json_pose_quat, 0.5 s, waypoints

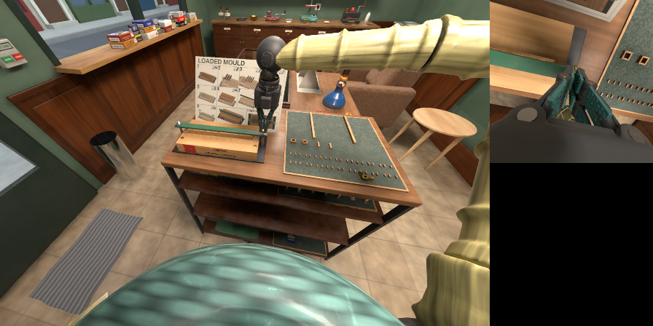R 660 5 124, 0 0 -100, -10 -99 0, 4. Camera 128 10 492, 66 9 -74, 13 -99 0
{"arm": {"position": [0.660, 0.005, 0.124], "rotation": [0.001, -0.999, 0.050, -0.001], "gripper": 0.004}}

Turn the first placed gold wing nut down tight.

{"arm": {"position": [0.660, 0.005, 0.123], "rotation": [0.002, -0.971, 0.238, -0.001], "gripper": 0.000}}
